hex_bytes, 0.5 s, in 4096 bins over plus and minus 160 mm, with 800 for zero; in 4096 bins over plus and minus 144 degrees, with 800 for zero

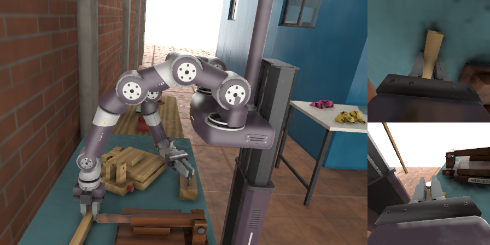R 81 574 965, 54 8 -84, -84 0 -54, 17. L -256 666 772, 1 100 0, 100 -1 -2, 27. Base. Camera 683, 4 35 94, 99 -10 0

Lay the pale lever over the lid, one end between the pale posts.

8988037F1800800800FF57FA7EE776800800800FF0800800800
